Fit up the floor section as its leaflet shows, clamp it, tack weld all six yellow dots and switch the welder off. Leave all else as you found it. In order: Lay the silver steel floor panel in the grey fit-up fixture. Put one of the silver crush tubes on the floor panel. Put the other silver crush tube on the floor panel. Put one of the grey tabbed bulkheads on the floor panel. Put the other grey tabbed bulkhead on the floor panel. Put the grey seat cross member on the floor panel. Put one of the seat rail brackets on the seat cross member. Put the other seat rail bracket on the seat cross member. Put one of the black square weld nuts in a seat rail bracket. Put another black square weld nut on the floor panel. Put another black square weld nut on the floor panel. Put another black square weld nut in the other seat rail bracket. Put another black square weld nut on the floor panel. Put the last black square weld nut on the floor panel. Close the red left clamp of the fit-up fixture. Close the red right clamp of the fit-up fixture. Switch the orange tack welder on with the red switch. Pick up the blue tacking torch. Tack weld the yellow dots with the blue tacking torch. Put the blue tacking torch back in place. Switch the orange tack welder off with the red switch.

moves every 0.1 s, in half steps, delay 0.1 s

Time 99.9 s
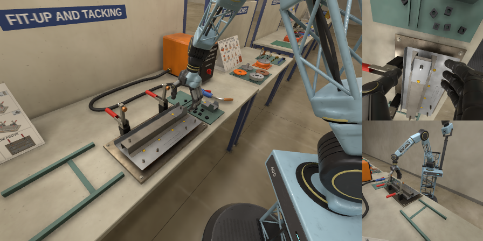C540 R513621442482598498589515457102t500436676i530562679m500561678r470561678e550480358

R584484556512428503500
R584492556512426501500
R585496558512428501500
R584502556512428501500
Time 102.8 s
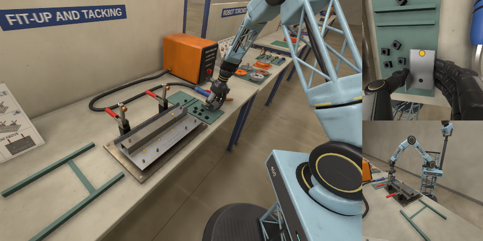C540 R557649472482598498567514573056t500458676i530535679m500538679r470545678e575495397

Rt500510497i500491497m500489498r500491499
Rt500515496i500486497m500485497r500489499
Rt500515496r500492499
Rt500516496i500485497m500484497r500492499
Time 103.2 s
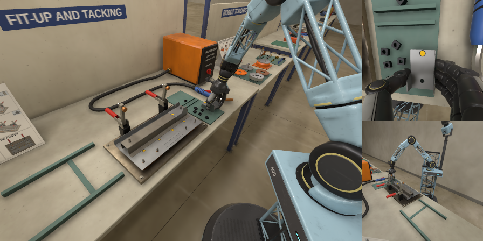C540 R557649472482598498567513573053t500461676i530536678m500538679r470540678e575495397

hold
Rr500493499
R498490496i500485497
R498472496
R496448486501494502500
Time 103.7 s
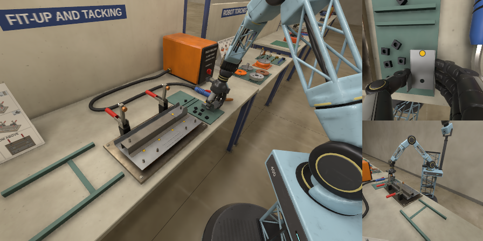C540 R557647472482598498567514573052t500461675i530535679m500536679r470539678e575494396

R498428470503478501500
R498414446504460500500
R498410426507444497500
R497408414507436497500
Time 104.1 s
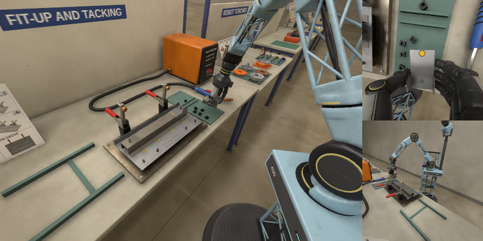C540 R557632462483599498547510588052t500460675i530534679m500536679r470538678e579482383

R495410410507432497500
R497410409508432499500m500487497r500496500
R497410409507432497500
R495412410507432497500
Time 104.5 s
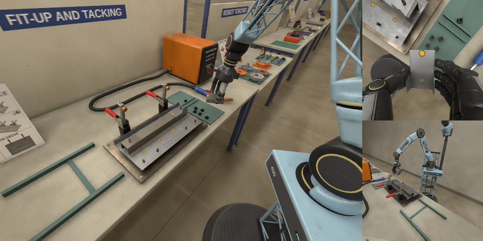C540 R556614444486599498502503600052t500460675i530534679m500536679r470538678e587468363

R491418416505432498500
R485430421505432498500
R478444427505432496500
R468462433505432496500
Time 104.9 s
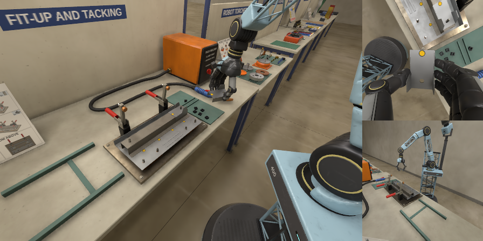C540 R554600428490599498457498590052t500460675i530534679m500536679r470538678e594460345

R459476444505432496500
R453488449505430498500
R449494450505432498500
R449498450505432498500
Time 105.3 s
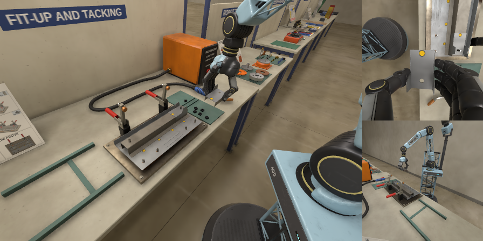C540 R545597417493600499420496559052t500460675i530534679m500536679r470538678e595458338

R448498451503434497500
R448500453503434497500
R448500453505434498500
R448498453505432498500
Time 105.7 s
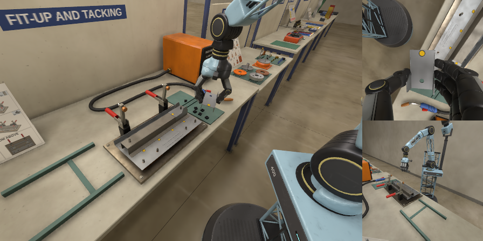C540 R534597407497600500401497516052t500460675i530534679m500536679r470538678e594458335

R448498451505432498500
R449498455505434498500
R448500453504434498500
R448498453504434498500
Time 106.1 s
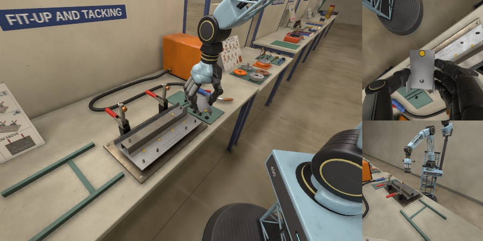C540 R524597398498600503405499469052t500460675i530534679m500536679r470538678e592458333

R448498453505434498500
R448498453505432496500
R448498451504432494500
R446500454504434494500
